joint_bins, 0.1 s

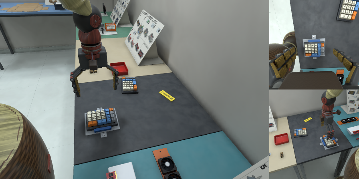R joints -23 -3 41 111 -1 31 -60, 410 164 141, 1 0 -100, 100 -10 1, 132. Torso joints 244. Camera 349 -346 552, 31 72 -62, 93 -37 5

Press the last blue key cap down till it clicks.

done
